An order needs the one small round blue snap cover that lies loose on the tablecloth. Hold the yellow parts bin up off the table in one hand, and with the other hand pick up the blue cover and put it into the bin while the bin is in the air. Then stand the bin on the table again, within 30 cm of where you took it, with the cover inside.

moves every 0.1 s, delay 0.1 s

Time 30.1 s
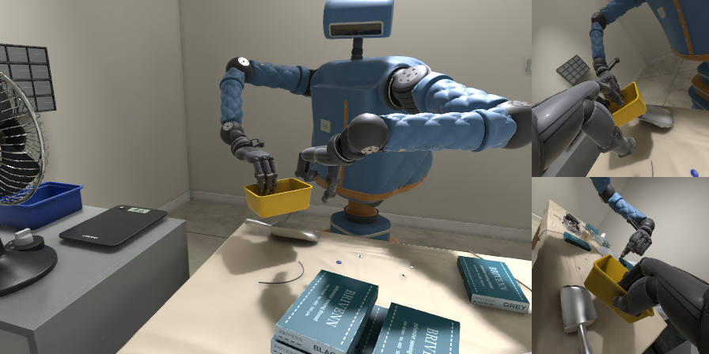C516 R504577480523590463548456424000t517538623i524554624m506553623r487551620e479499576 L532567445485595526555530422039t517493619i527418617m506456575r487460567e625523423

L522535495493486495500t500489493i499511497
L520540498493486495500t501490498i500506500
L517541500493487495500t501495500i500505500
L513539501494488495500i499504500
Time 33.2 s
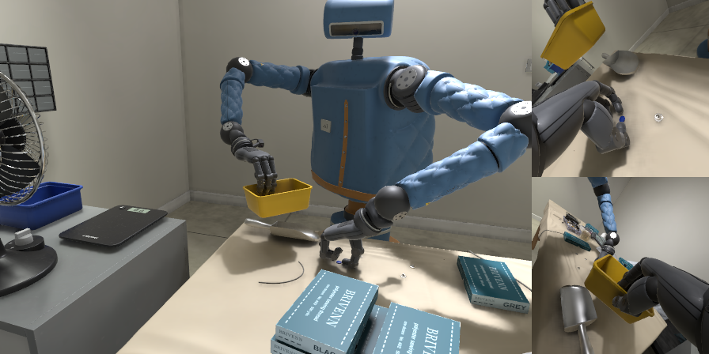C516 R504577480523590463548456424000t517538623i524554624m506553623r487551620e479499576 L546613442494600503584506445008t518471607i525438609m506456575r487460567e631525426

Li500505500
Li500505500
Lt500498501i500505500
Lt500497501i500505500
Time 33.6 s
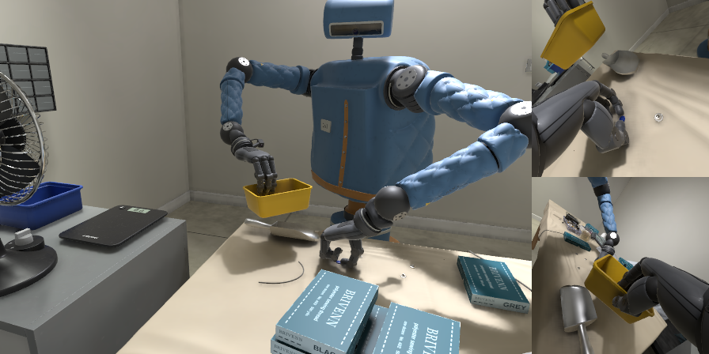C516 R504577480523590463548456424000t517538623i524554624m506553623r487551620e479499576 L546613442494600503584506445002t518469606i525444609m506456575r487460567e631525426

Lt500501501i500501500
Lt500499500i500502499m500500498r500500498
L501501502i500501498m500500497r500500497
L501498502
L501494502t500497500i500503499m500500497r500500497
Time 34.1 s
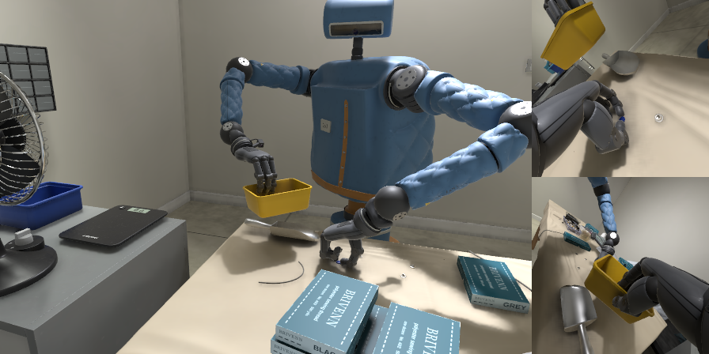C516 R504577480523590463548456424000t517538623i524554624m506553623r487551620e479499576 L546613442494600503583507445002t517469607i525445609m506456573r487460564e631525426

L501490501
L501487501m500500497r500499498
L500485502
L500485501
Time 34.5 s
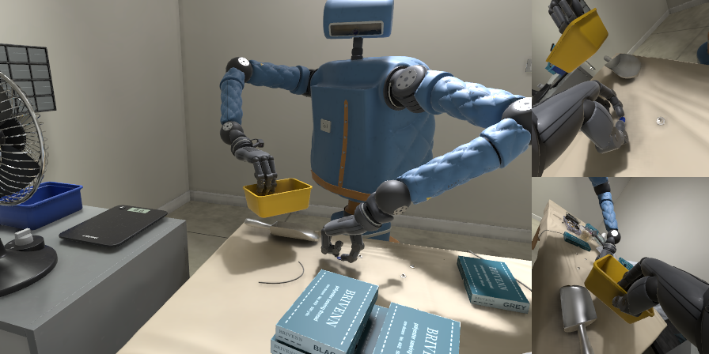C516 R504577480523590463548456424000t517538623i524554624m506553623r487551620e479499576 L546608443494600503583507445001t517469607i525446609m506456570r487459562e633522426

L500489500
L500495501
hold
hold
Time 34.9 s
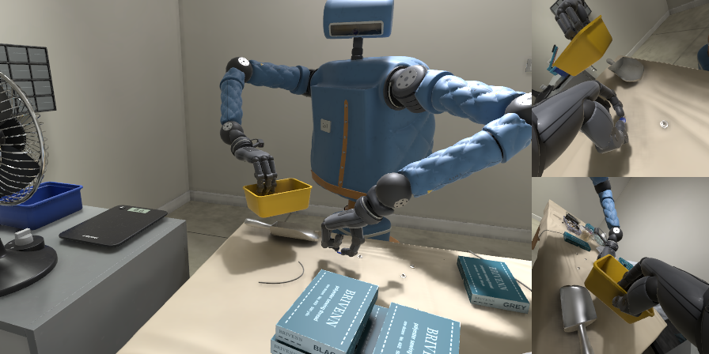C516 R504577480523590463548456424000t517538623i524554624m506553623r487551620e479499576 L546606442494600503584507445001t517469607i525446609m506456569r487459562e633521426

L500489502500498500500
L500478502500496499500
L498465502500494499500
L496456503500492499500
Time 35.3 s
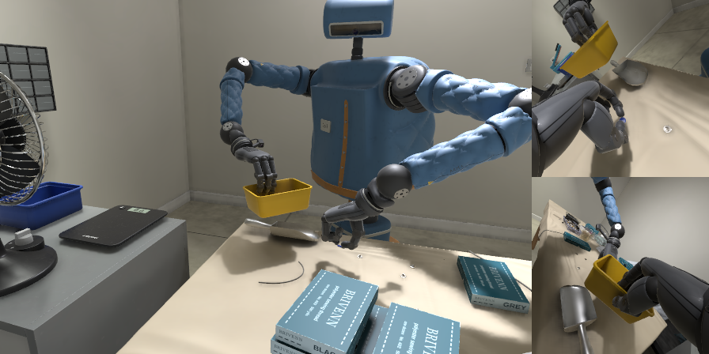C516 R504577480523590463548456424000t517538623i524554624m506553623r487551620e479499576 L545597443495600503586506450001t517469607i525446609m506456569r487459562e636516426

L494451505500490499500
L491449507501488499500
L488450509501487499500
L485451512501487499500
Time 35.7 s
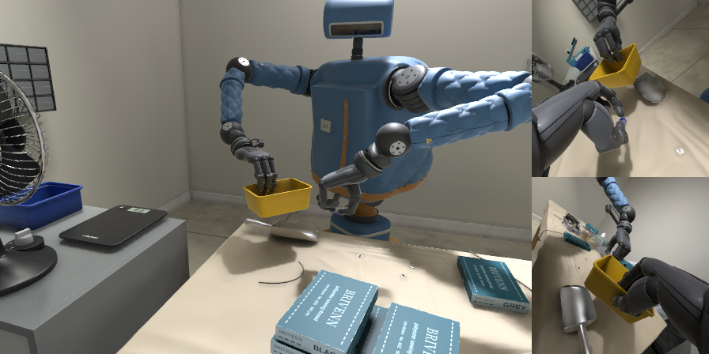C516 R504577480523590463548456424000t517538623i524554624m506553623r487551620e479499576 L541576445496600503594505466001t517469607i525446609m506456569r487459562e639509427

L480453515501485499500
L476457517501484499500
L474463519501483498500
L472469521501482498500
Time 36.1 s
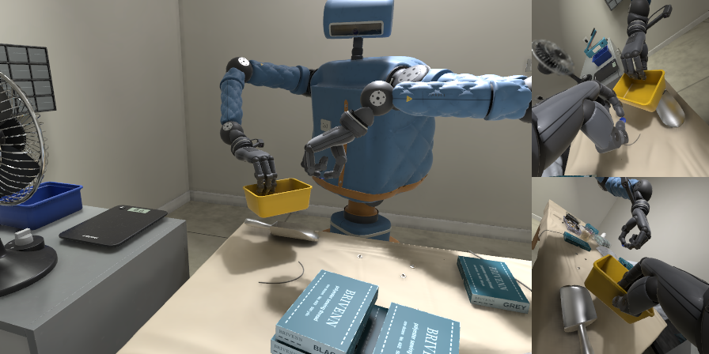C516 R504577480523590463548457424000t517538623i524554624m506553623r487551620e479499576 L531557452497600503599503489001t517469607i525446609m506456569r487459562e630516424

L471477522500482498500
L471485522500482498500e441524495
L473494521500482499500
L475502520500482499500
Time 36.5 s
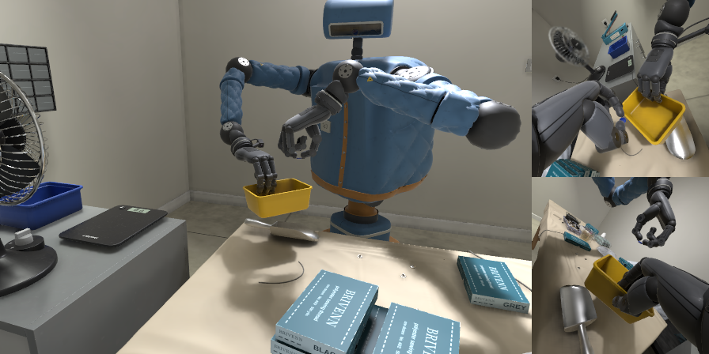C516 R504577480524590463548457424000t517538623i524554624m506553623r487551620e479499576 L518551460499600503599501516001t517469607i525446609m506456569r487459562e606526422

L479512518501482498500
L482520516501483498500
L487528513500488499500
L492534511500492500500
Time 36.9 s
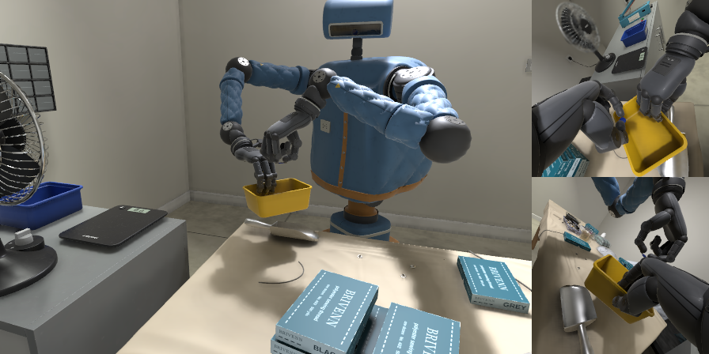C516 R504577480523590463548456424000t517538623i524554624m506553623r487551620e479499576 L510559466500600504592498539001t517469607i525446609m506456569r487459562e590535425

L497535507500496500500
L500532504
L502530503
L502529503
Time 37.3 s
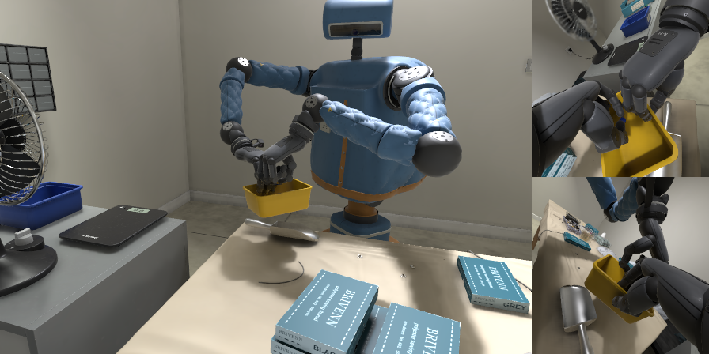C516 R504577480523590463548457424000t517538623i524554624m506553623r487551620e479499576 L509575468500600504591498542001t517469607i525446609m506456569r487459562e591542428

L501524502
L501518502
L501513502e502503501
L501509502i500501499
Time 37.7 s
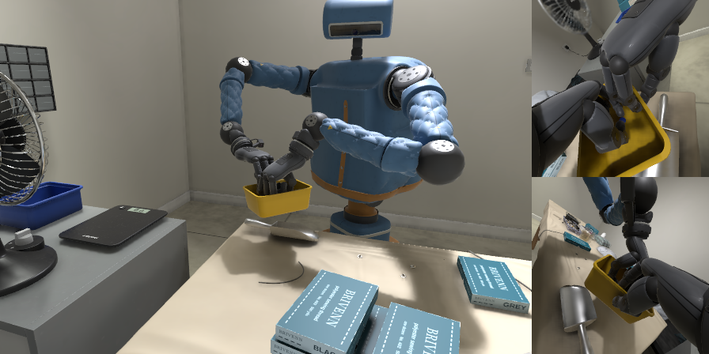C516 R504577480523590463548457424000t517538623i524554624m506553623r487551620e479499576 L509584469500600504591498542001t517469607i525446609m506456569r487459562e593545429

L501504502t500499500i500501500
Lt500501500i500499500
Lt500502500i500499500
Lt500503500i500497500
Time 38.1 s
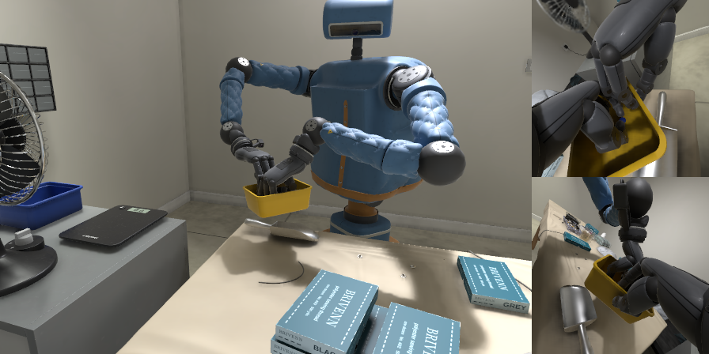C516 R504577480523590463548456424000t517538623i524554624m506553623r487551620e479499576 L509585469500600504591498542002t517469607i525445609m506456569r487459562e594546429

Li501494500m500500502r500500502
Lt501500500m500500504r500501503
Lt500498500m500500504r500501504
L500497501t500499500i500497500m500500503
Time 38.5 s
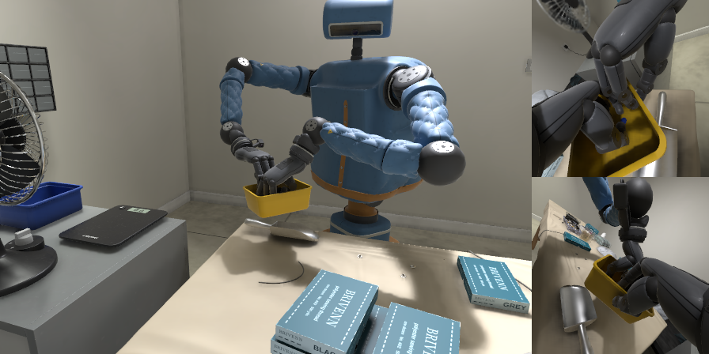C516 R504577480523590463548456424000t517538623i524554624m506553623r487551620e479499576 L509585469500600504591498542006t517471608i525440609m506456572r487460564e594546429

L500491500m500500502r500500502
L500483500
L500474500
L499467500
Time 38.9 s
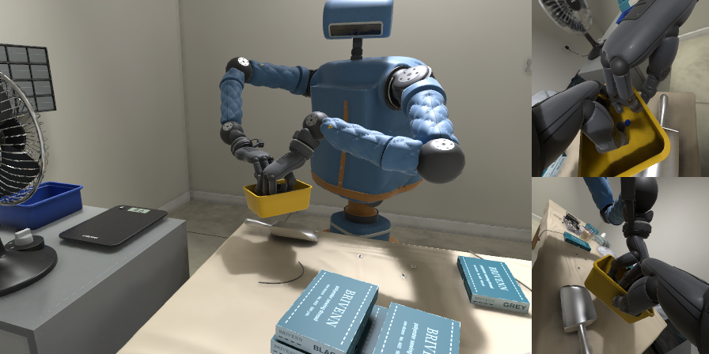C516 R504577480523590463548456424000t517538623i524554624m506553623r487551620e479499576 L509579469500600504591498542007t517470608i525437609m506456574r487460566e592543428

L499464500
L500465499
L500473500
L500482501
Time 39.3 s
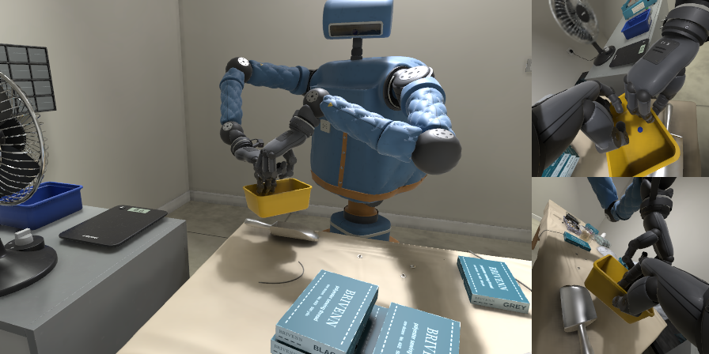C516 R504577480523590463548456424000t517538623i524554624m506553623r487551620e479499576 L509565468500600504591498542007t517470608i525437609m506456574r487460566e589538427

L500490501
hold
L500498501
hold
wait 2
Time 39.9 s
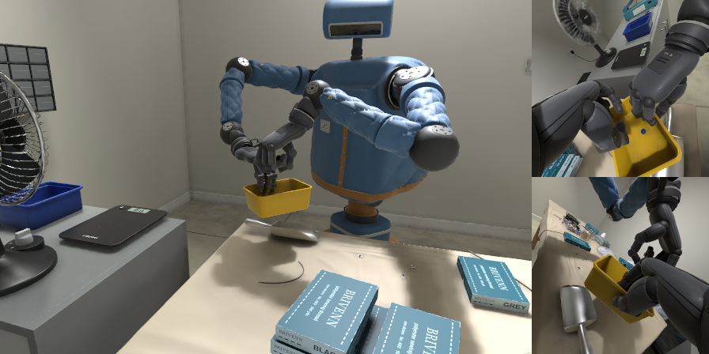C516 R504577480523590463548456424000t517538623i524554624m506553623r487551620e479499576 L508563468500600504591498542007t517470608i525437609m506456574r487460566e588537427

L503493497498500503500t500505501i501495500
R500499500 L506487491497500506500t500511500i501489500
R498501495500503501500 L511484481496499510500e530487490
R495504488501507501500 L515483471494499512500t500507500
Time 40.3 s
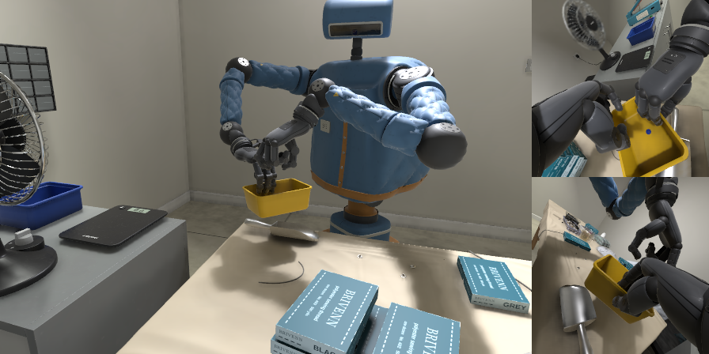C516 R503578479522590463547457423000t517538623i524554624m506553623r487551620e479500575 L510559463491600500590508543020t517479608i526428609m506456575r487460566e595534424

R492503478502512501500 L519485465494499513500t500503500
R489501469502515502500 L521487463494500513500
R488503467502516503500 L521488465495500513500
R488507469501517503500e508522484 L520489469495499512500
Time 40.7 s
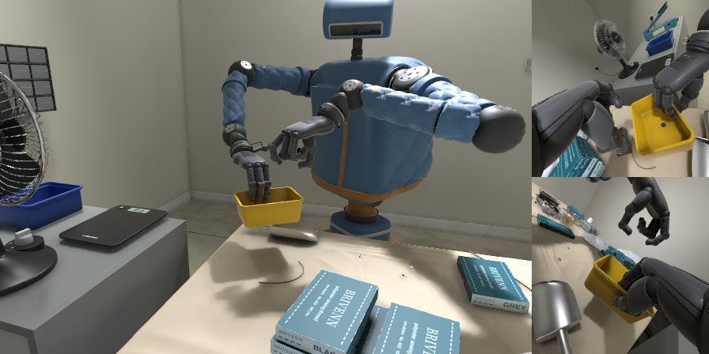C516 R499580468514592463533460414000t517538623i524554624m506553623r487551620e481502571 L518554448475596492587526542024t517481608i526426609m506456575r487460566e615527422

R489519474501516502500e507534487 L516491478496500509500
R491532481501513502500 L511492487497500505500
R495536489500508501500 L505496494499500503500
R498532496
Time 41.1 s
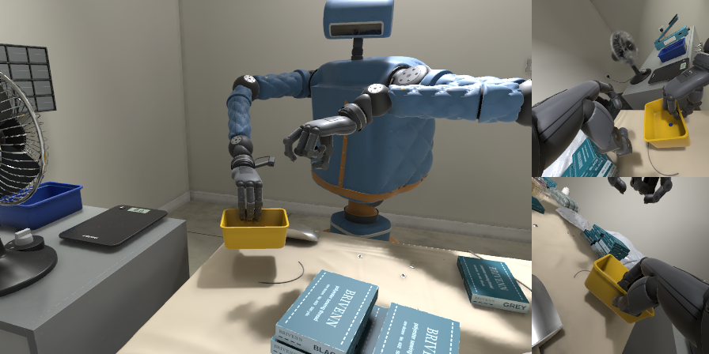C516 R494591458504593463516463408000t517538623i524554624m506553623r487551620e485514564 L523550439464592486583538540024t517481608i526426609m506456575r487460566e634514425

R500523500
R501515501
R501510501t501517493i499491497m500496498r500499500
R501508502t501513495i499493497m500497498
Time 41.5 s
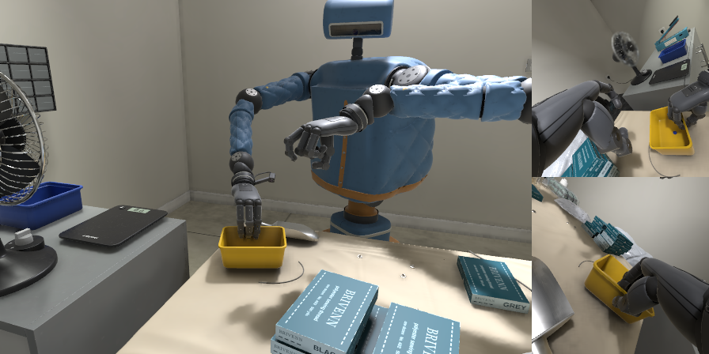C516 R494601456503593463514463408000t517539623i524554624m506553623r487551620e488526562 L523550439463592487583539540024t517481608i526426609m506456575r487460566e635513426

R501504502t500504498i500498499m500499499
R500500502500500501500t500499500i500500499m500501500r500500499 L501498501
Rt500498500i500501500m500501500r500501499
Rt500498500i500502500m500502500r500502500
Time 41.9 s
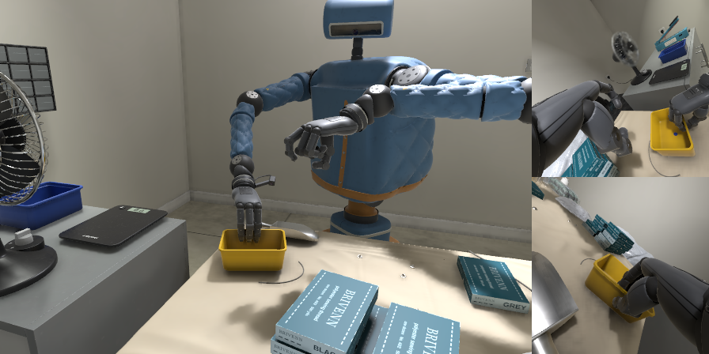C516 R494602457502593463515463408001t517537623i524556624m506554623r487552620e489527562 L524550439463592487583539540024t517481608i526426609m506456575r487460566e635513426

Rt500497500i500502500m500502500r500503500
Rt500494500i501506500m500506500r499507500
Rt500494501i501507500m500508501r499509500
Rr499509501
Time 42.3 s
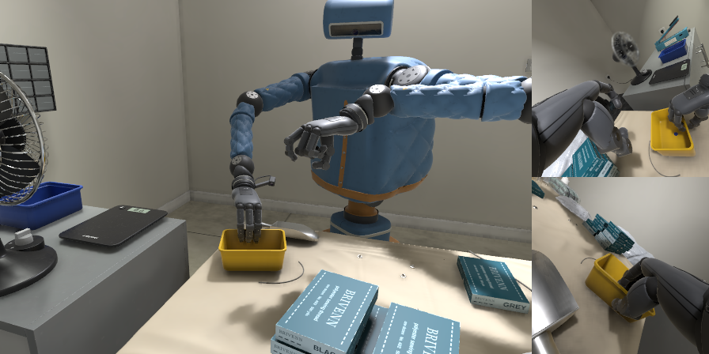C516 R494602457502593463515463408012t517532623i525561624m506559623r486558620e489527562 L523550439463592487583539540024t517481608i526426609m506456575r487460566e635513426

Rm500504501
R501497501t500497500i500503500m500504501r500505500
R501489503t500492500i501507501m500508501r499509500
R501479506t500492500i501508500m500508500
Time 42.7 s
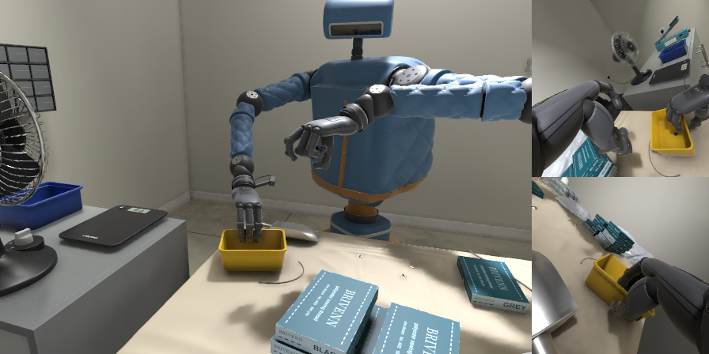C516 R494601457502593463515463408022t517528624i525566624m506566624r486566621e488526563 L523550439463592487583539540024t517481608i526426609m506456575r487460566e635513426

R500467511m500506500
R501459515
R500456519i500501500r500501500
R501459521
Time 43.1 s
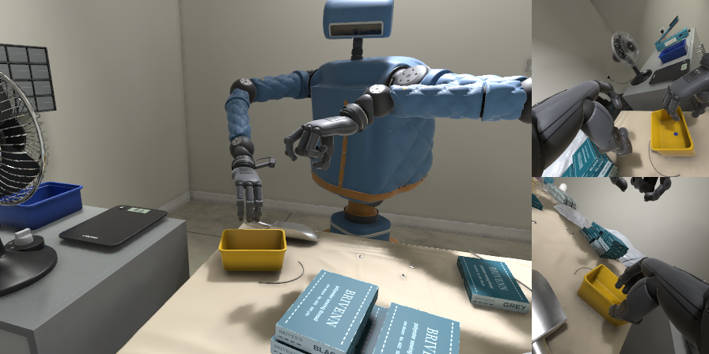C516 R494587461502593463515463408033t517522624i526572624m506572624r485572621e483517568 L523550439463592487583539540024t517481608i526426609m506456575r487460566e635513426

R501469518
R501480512
R501489506
R501495503
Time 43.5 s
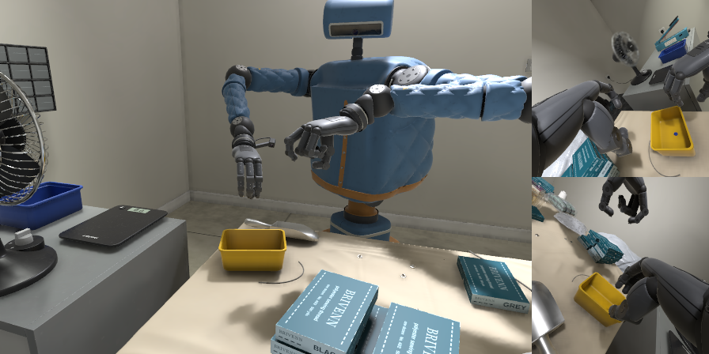C516 R494575468502593463515463408034t517522624i526572624m506572624r485572621e478506575 L524550439463592487583539540024t517481608i526426609m506456575r487460566e635513426

R501498502
hold
hold
hold
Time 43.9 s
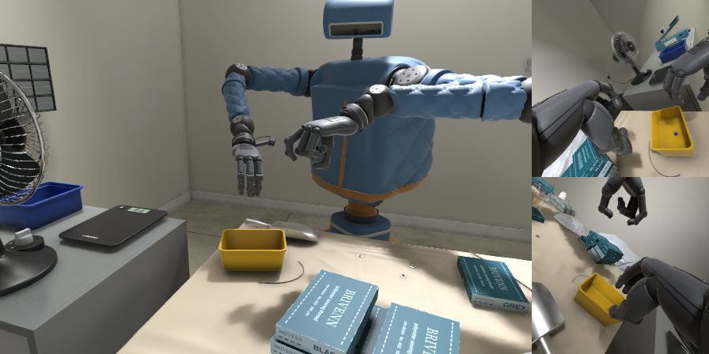C516 R494575468502593463515463408034t517522624i526572624m506572624r485572621e478505576 L523550439463592487583539540024t517481608i526426609m506456575r487460566e635513426

hold
hold
hold
hold
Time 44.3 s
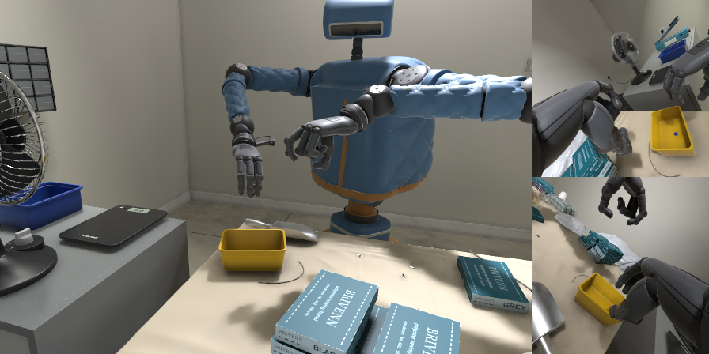C516 R494575468502593463515463408034t517522624i526572624m506572624r485572621e478505576 L523550439463592487583539540024t517481608i526426609m506456575r487460566e635513426

done
